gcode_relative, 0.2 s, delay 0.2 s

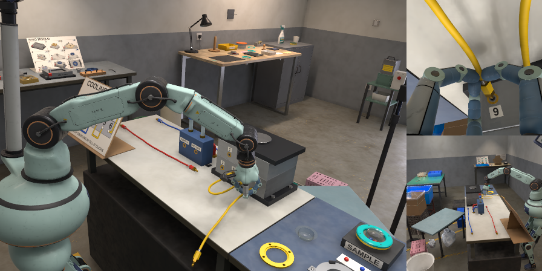R 521 -448 900, 17 1 -98, 77 62 14, 2, tips 0 -1 133, 12 12 132, -8 5 131. Base. Camera -357 -1106 1612, 63 66 -40, 74 -67 7

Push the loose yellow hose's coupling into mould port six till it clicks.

G91 G1 X0.0 Y0.0 Z0.0 A0.0 B0.0 C0.0 S0.0
M100 (thumb) 0.0 -5.6 6.1
M100 (index) 7.1 4.0 8.1
M100 (middle) -8.0 3.9 8.1
